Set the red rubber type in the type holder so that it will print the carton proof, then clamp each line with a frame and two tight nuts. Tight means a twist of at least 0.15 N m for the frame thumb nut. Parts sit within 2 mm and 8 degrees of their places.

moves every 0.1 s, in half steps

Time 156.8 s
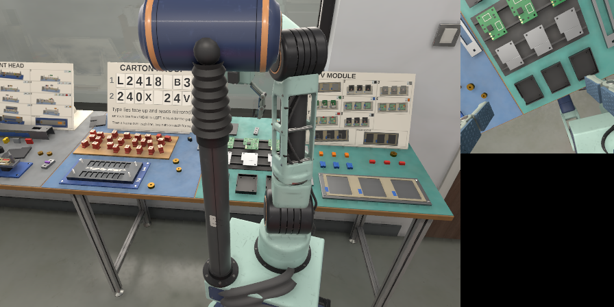C536 R503626475500600499595500467138e527548391

hold
R500496500
R500484500e500484500
R500468500e500466500
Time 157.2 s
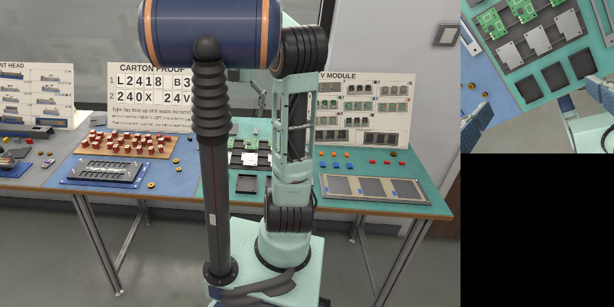C536 R503623475500600499595500468138e527547391

R500456500e500456500
R500450500e500458500
R500450500e500458500
R500454500e500458500
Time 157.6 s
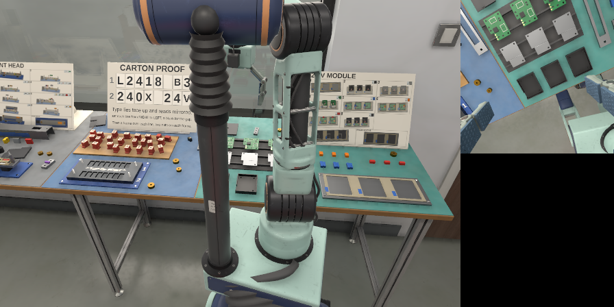C536 R503613475500600499595500468138e527538391

R500460500e500458500
R500460500e500458500
R500458500e500458500
R500460500e500458500
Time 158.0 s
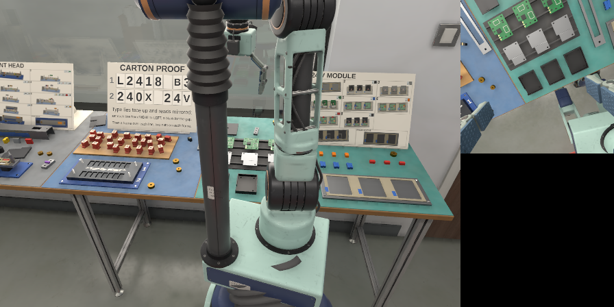C536 R503603475500600499595500467138e527528391

R500464500e500458500
R500472500e500458502
R500484500e500476500
R500496500
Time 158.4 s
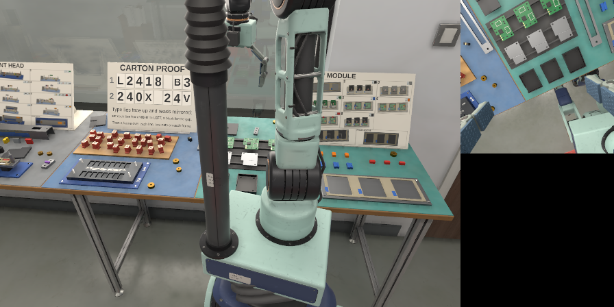C536 R503599475500600499595500467138e527520391

hold
hold
hold
R515498506
R537498512500500502500
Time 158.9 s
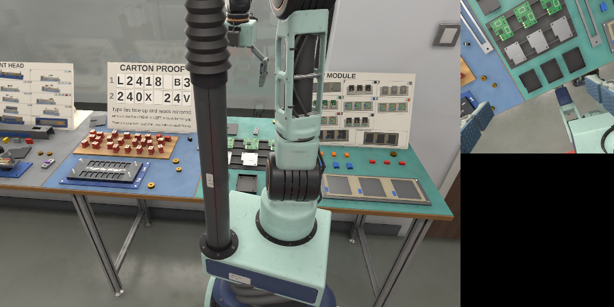C536 R504599476500600499595500468138e527521391

R570500522498498504500
R597500532495498505500
R610498537495498505500
R616498538495498505500
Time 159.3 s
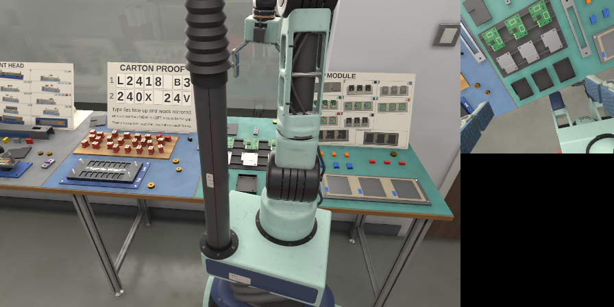C536 R523598482496600497595503469138e531522396

R620498538497496506500
R620500538497498506500
R618500538495498505500
R618500538496498504500
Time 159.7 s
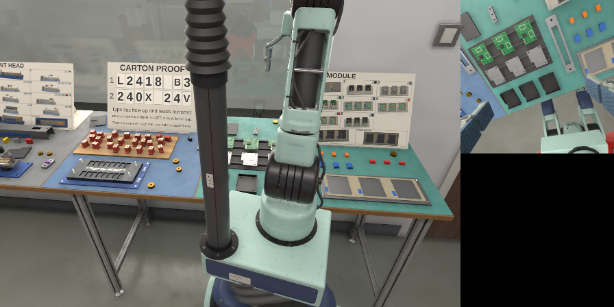C536 R549598490490599493595507471138e539526408

R614500538498498504500
R605498532498498504500
R578500523
R548500516498500502500
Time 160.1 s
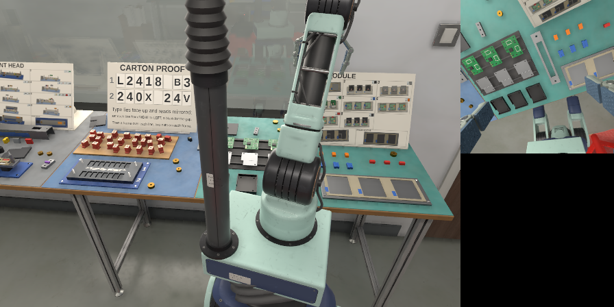C536 R571598497487599491596510472138e549533421

R519498506
R508500503
hold
hold
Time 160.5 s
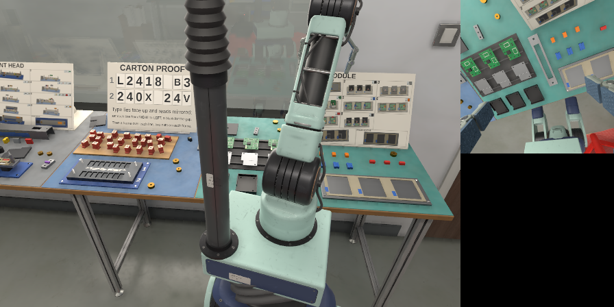C536 R574598498487599490595510472138e551535423

hold
B500501500
B499503501
B499505501
B499508501
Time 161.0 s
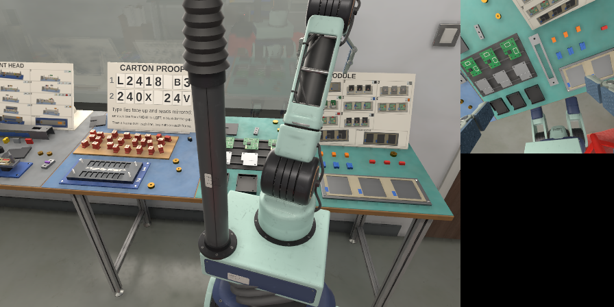C536 R573598498487599490596510472138e549535423

B499510502
B498512502
B497514502
B497516503
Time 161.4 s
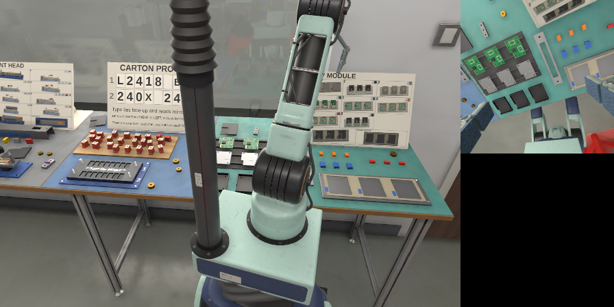C536 R567598499487599490596510473138e544535424

B497518504
B496520504
B496522504
B496523504
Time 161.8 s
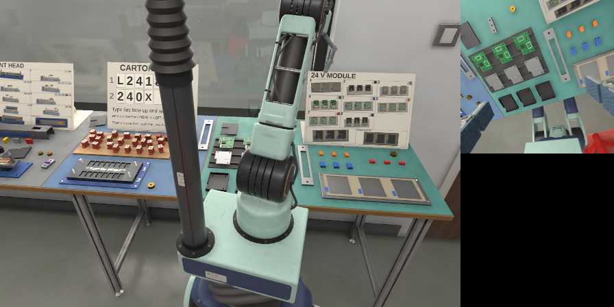C536 R557598501487599490596510474138e535535426

B496525504
B495527505
R498500500 B495529505
B494530506
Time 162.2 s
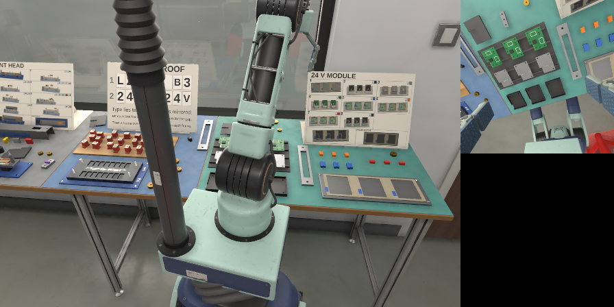C536 R545598503487599490596510475138e522535428

B494531506
B494533506
B494535506
B494535506
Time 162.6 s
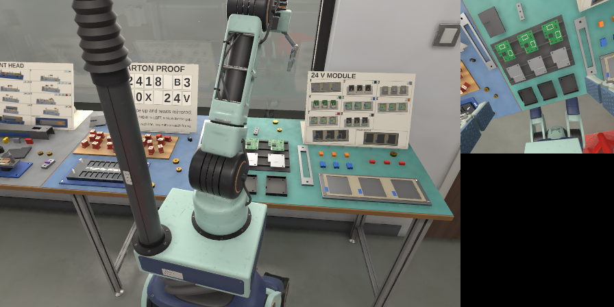C536 R526598506487599490597510477138e506535429

B494536506
B493537507
B493538507
B493539507
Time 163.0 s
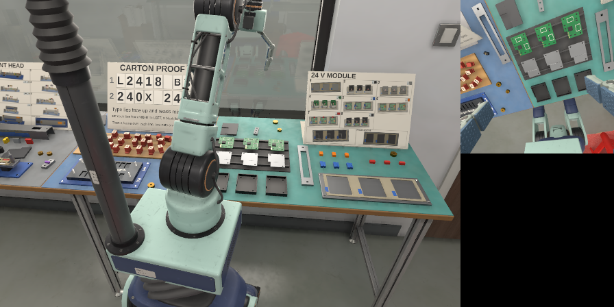C536 R507598508487599489597510479138e489535431

B493539507
B493539507
B493540507
B493541508
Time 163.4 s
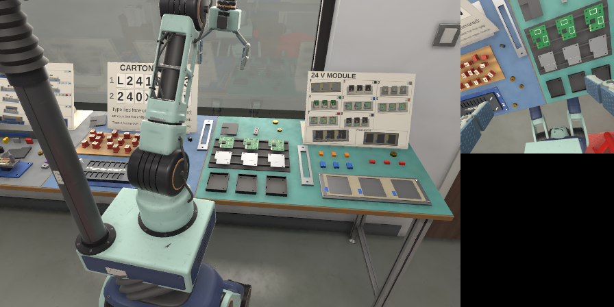C536 R487598510488599489598510481138e470535433

B492541508
B492540507
B493539507
B493540507
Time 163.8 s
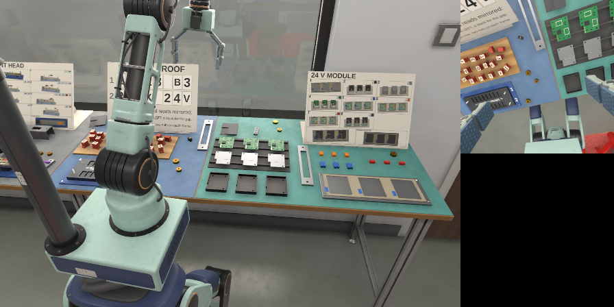C536 R466598511488599489598510483138e451535434

B493540507
B493539507
B493538507
B493538507
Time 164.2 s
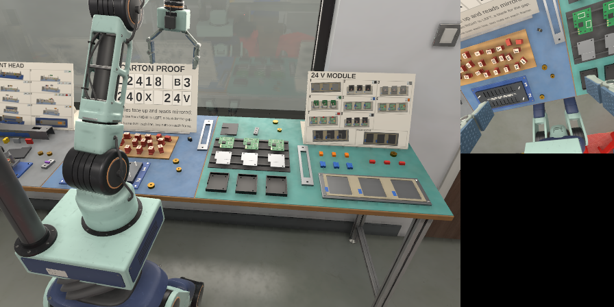C536 R445598513488599489598510485138e432535435

B494537507
B494536507
B494534506
B494533506
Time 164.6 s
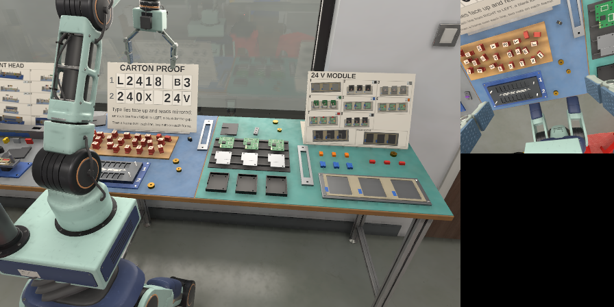C536 R426598513489599488599510487138e415535436

B494532506
B494531506
B495529505
B495528505
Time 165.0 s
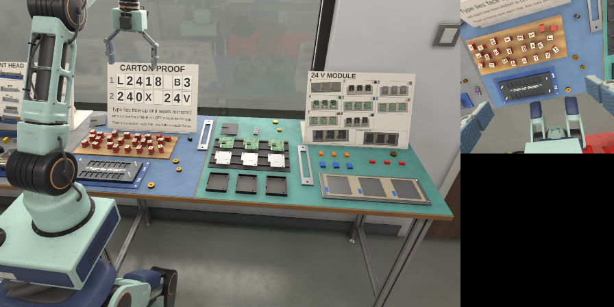C536 R410598514489599488599510489138e401535436

B495526505
B495525504
B496523504
B497520504
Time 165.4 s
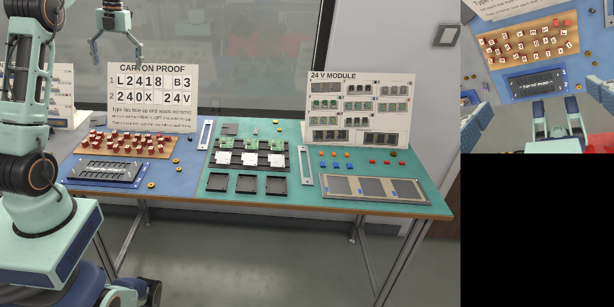C536 R397598514489599488599510491138e389535436

B497518503
B497517503
B497515503
B498513502
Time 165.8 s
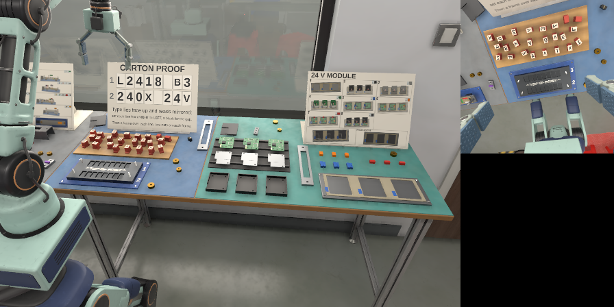C536 R389598513489599488599510492138e381535435

B498510502
B499508502
B499506501
B499504500
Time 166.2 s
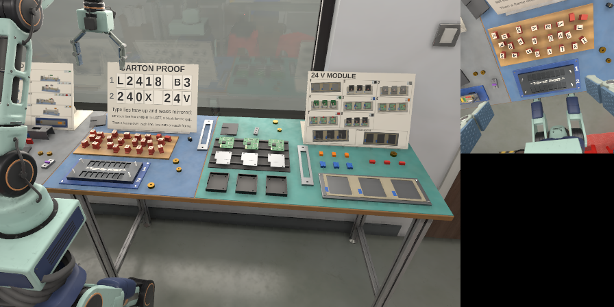C536 R385598513489599488599510492138e376535435

hold
hold
hold
hold
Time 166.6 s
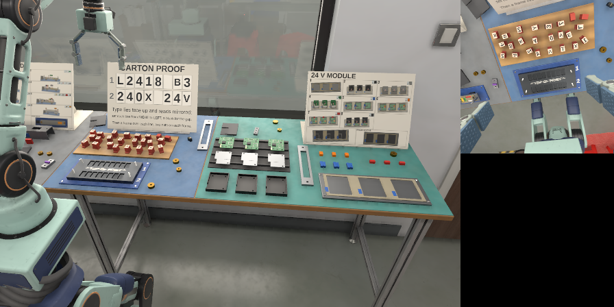C536 R384598513489599488599510492138e376535435

R508514501500502500460
R518534504502502498460
R533562508502504496460
R545582511504506496460
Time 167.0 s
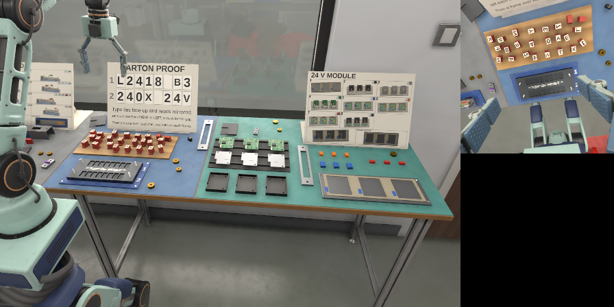C536 R388605514490599489599509490114e377535435

R553596512504506496460
R555600512505506495460
R553598512507508495460
R553598512507508495461
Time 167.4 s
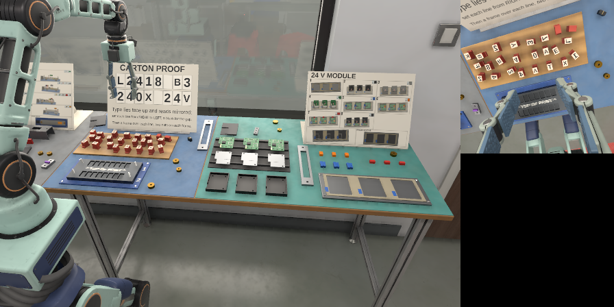C536 R399626517493599493599506485055e381539439

R555598510507508495500
R553598512505506495500
R553596512505506495500
R553598512507508495500
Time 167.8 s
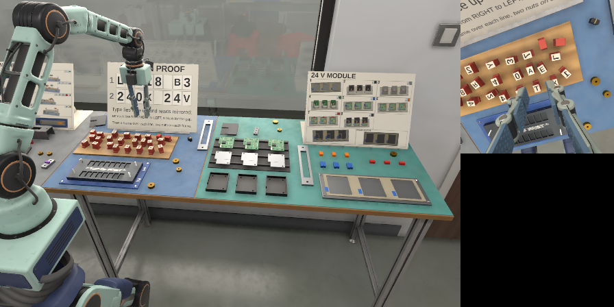C536 R411648519496600496598504480031e386545445

R553596510507508493500
R549588510505506493500
R537568508505506495500
R523542507
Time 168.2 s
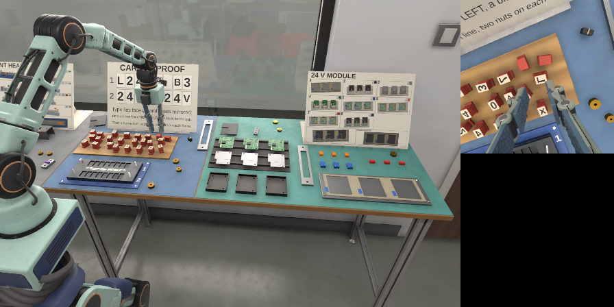C536 R420666521499600499597501476031e391553451

R512518503
hold
hold
hold
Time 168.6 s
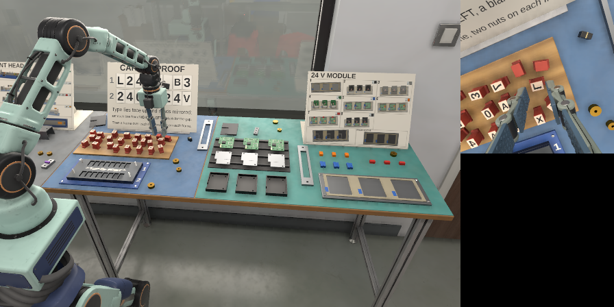C536 R423670522500600500597500475031e392555452

R500508500
R500516500
R500528500
R500534500
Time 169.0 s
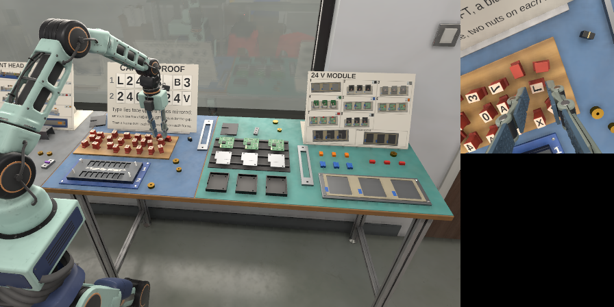C536 R423672522500600500597500475031e392556453

R500532500
R500520500500500500482
hold
R500502500
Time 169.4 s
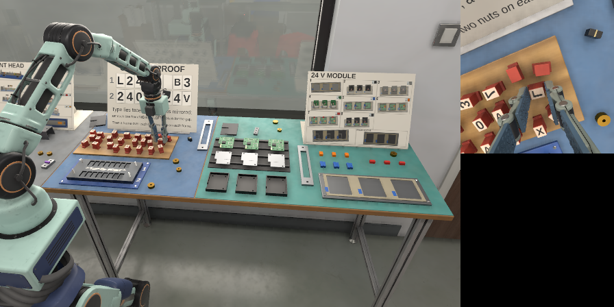C536 R423678522500600500597500475022e393558455

hold
hold
hold
R500496500500500500490
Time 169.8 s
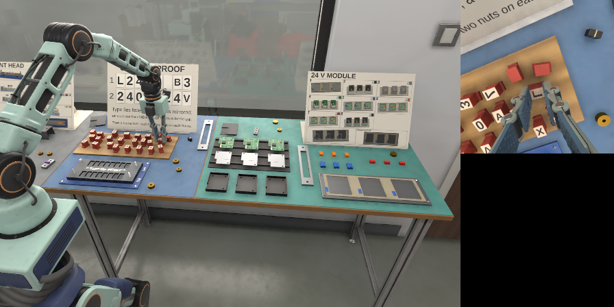C536 R423677522500600500597500475020e393558455

R500478500
R498460500
R498448498500498500500
R496446496498494500500
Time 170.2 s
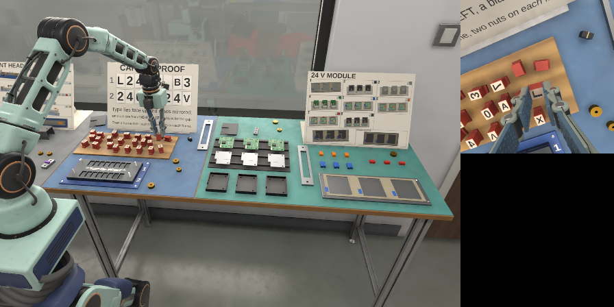C536 R423668521500600500597500476020e392555452

R490466485496480502500
R479490471494464503500
R469502456491444505500
R460500445489430507500
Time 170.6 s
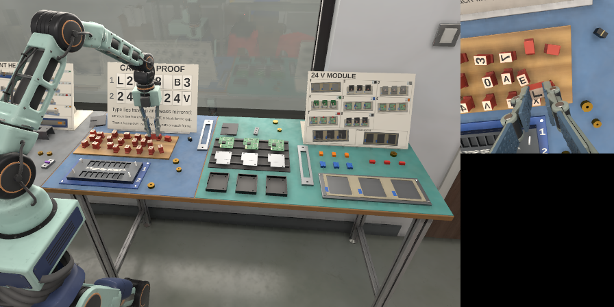C536 R417666514498600495600502509020e392550448

R457500441487424505500
R455500438486422502500
R455500438484422500500
R457500439484422498500
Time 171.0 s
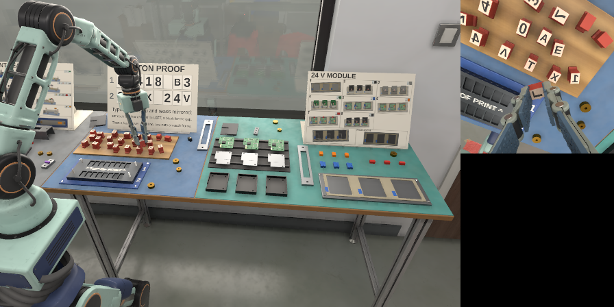C536 R407666500503599485577507563020e390544443

R457500439486422496500
R457500441487424494500
R458500445489428493500
R464502449491436493500
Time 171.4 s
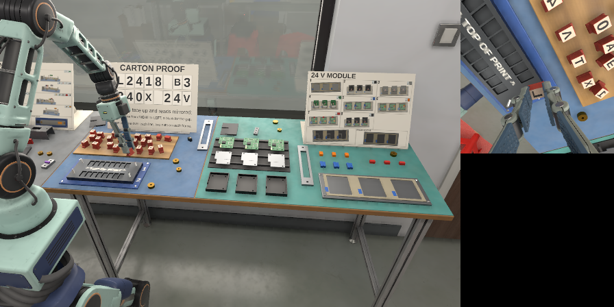C536 R398666488517597482532511594020e383538437

R474508463493452495500
R484516480494472497500
R493514491496488500500
hold
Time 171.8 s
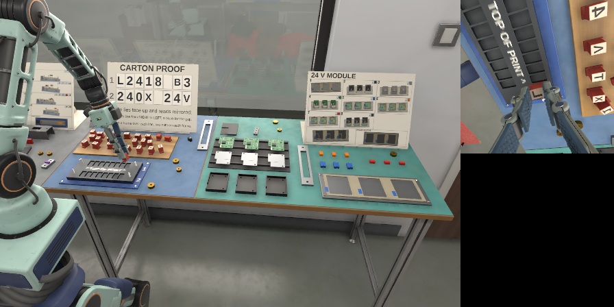C536 R395668484522596483514514598020e380536436

hold
hold
R500518500
R500534498
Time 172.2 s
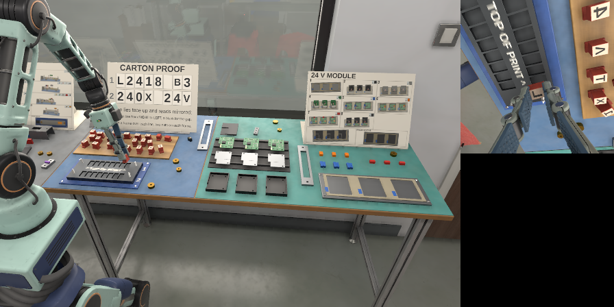C536 R395669483522596483514514598020e380537437

R500532498502500498500
R500520498
R498510502
R498506504500500502500
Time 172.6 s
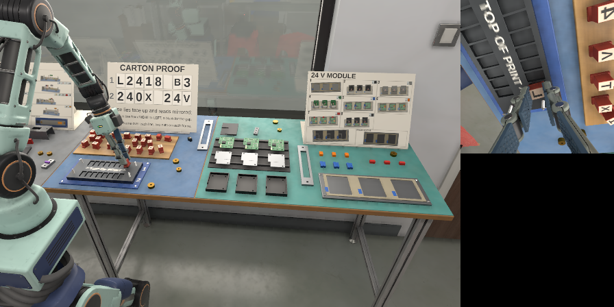C536 R395675483523596483514514598020e380539439

R495502505502500504500
R495502505507500507500
R500504502512500516500
R502506498517500524500
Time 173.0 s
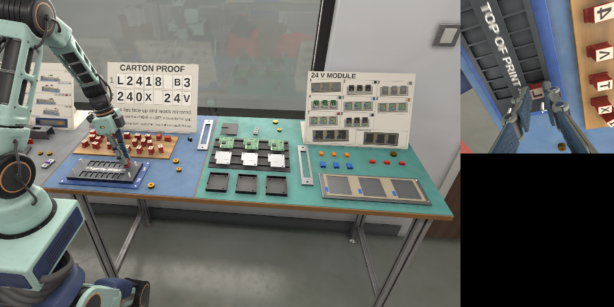C536 R396675483515598489513509599020e383538437

R506508497521500529500
R507506495517498524500
R504504496511498513500
hold
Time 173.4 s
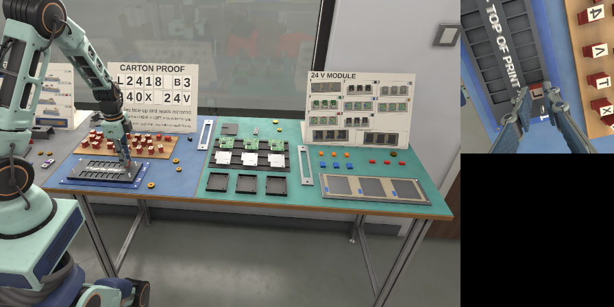C536 R397676482500600501512499599020e393536429

hold
R500500500500500500500
hold
hold
hold
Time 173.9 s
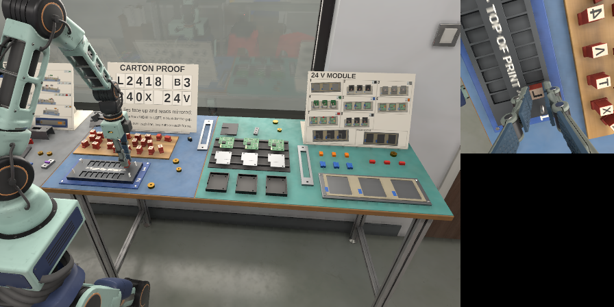C536 R397676482500600501512499599020e393535429

R500500500500500500510
hold
hold
hold
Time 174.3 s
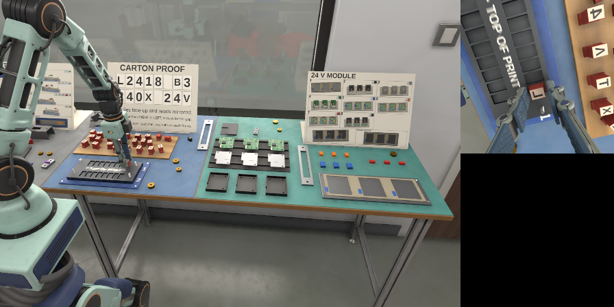C536 R397676482500600501512499599030e393535429

hold
R500484500
R500464500498500500500
R497460506
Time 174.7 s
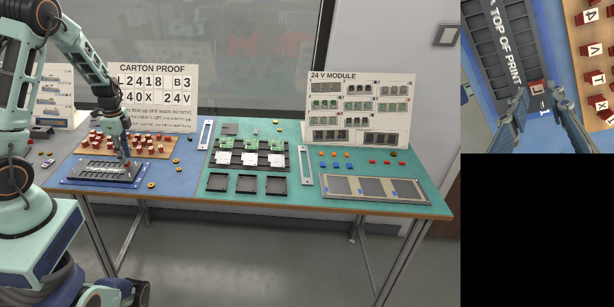C536 R397671483500600500512500599030e392534426

R490470517
R477486542
R464496568
R456502583
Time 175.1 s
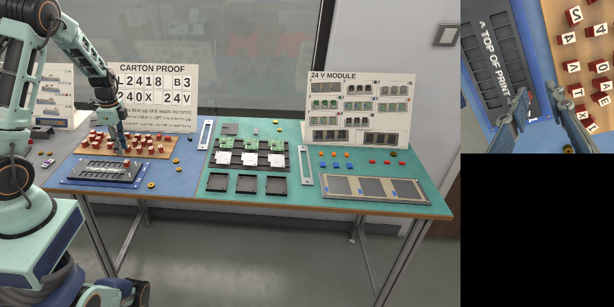C536 R391668494500600500512500599030e390535430

R453504591500502500500
R451504595
R453502595
R451502595
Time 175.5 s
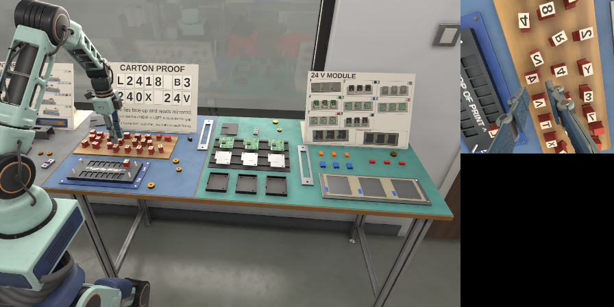C536 R381669514500600499513501599030e387544443

R451502595
R451502591
R454502587
R466502568
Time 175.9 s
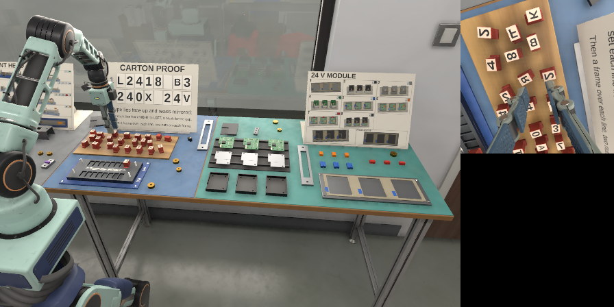C536 R371669532500600499513501599030e382556456

R479502546
R489500521
R495500505
hold
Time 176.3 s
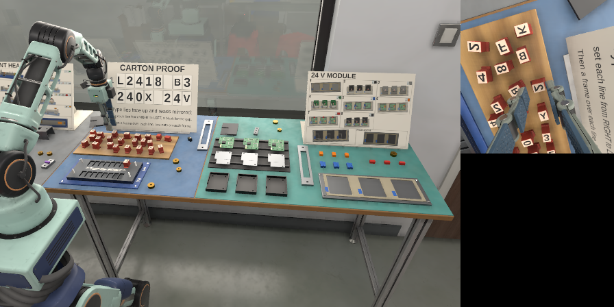C536 R368669538500600500513500599030e379560460

hold
R502508500
R502516502
R502528502
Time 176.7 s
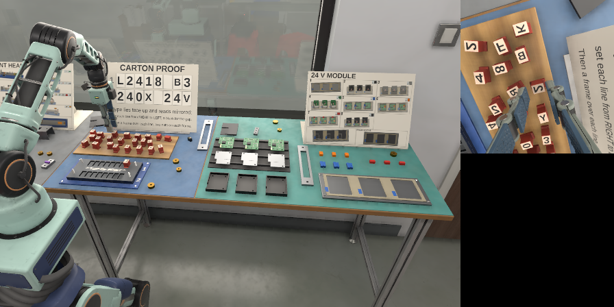C536 R368672538500600500513500599030e380561460

R500536504
R500532502
R500522500
R500508500
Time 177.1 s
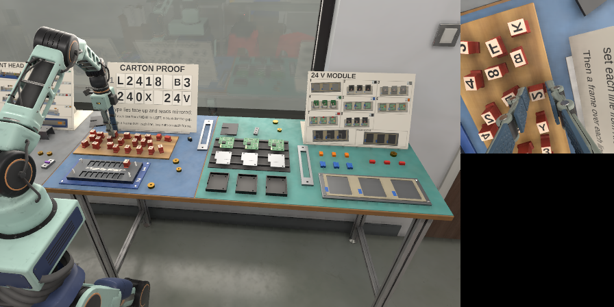C536 R368678538500600500513500599030e380564462

hold
hold
R500500500500500500483
hold
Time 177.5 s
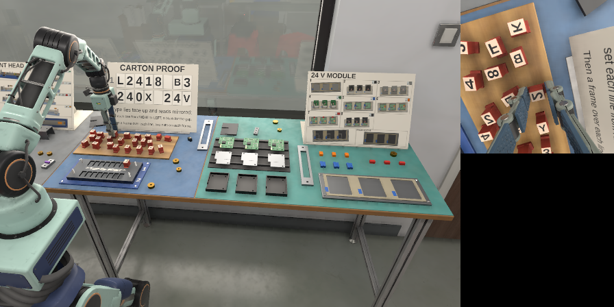C536 R368678538500600500513500599024e380564463

hold
hold
hold
hold
R500488500500500500490
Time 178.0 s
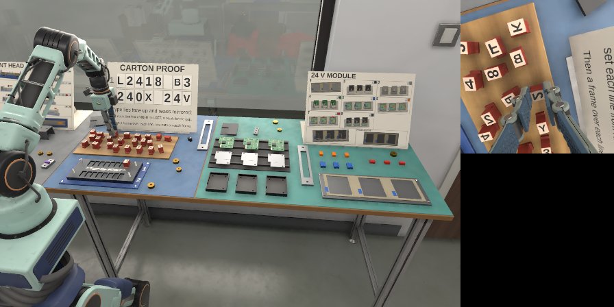C536 R368678538500600500513500599020e380564463

R500468500
R502450498
R502446496
R508460481498500498500
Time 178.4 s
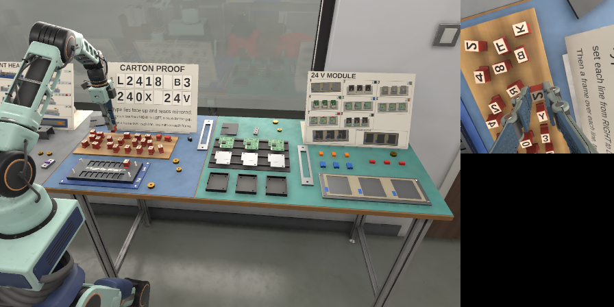C536 R369669538500600500513500599020e380560460

R515482457496500496500
R526496433493500493500
R534500413491498489500
R540500402489498487500
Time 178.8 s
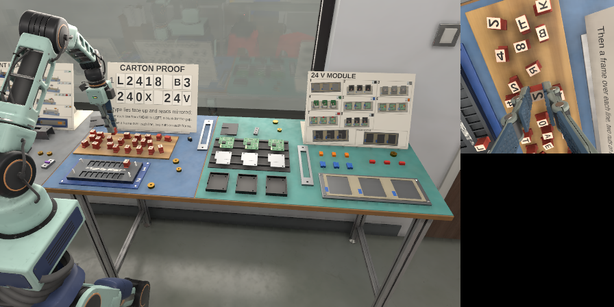C536 R374666524506600496512503599020e380551452

R540500400489500489500
R540502398489500489500
R540502400489500487500
R537500404489502487500
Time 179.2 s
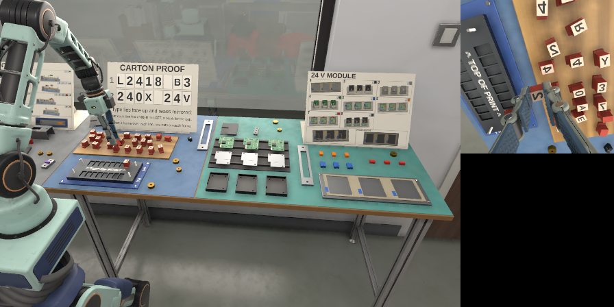C536 R383667502515598490512508599020e379541442

R537500406489502489500
R531506423491500491500
R522514448493500493500
R511516473
